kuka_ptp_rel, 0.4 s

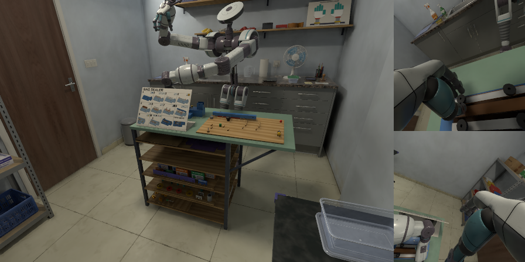R joints 113 47 -57 104 -104 106 -131, 650 -220 1495, 0 0 -100, 100 0 0, 119, tips 21 -14 152, 30 130 154, 6 130 155. L joints 86 3 -89 59 112 -81 -91, 649 -192 917, 1 3 -100, 79 61 3, 23, tips 21 -37 153, 34 -79 155, 9 -80 155. Torso joints 544. Base. Camera 1834 1044 1395, -70 -58 -41, -63 78 -4

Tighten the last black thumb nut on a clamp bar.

L: PTP_REL {A1 2.09, A2 9.80, A3 -5.57, A4 17.59, A5 -9.72, A6 27.29, A7 42.16}
L: GRIP(24.4)
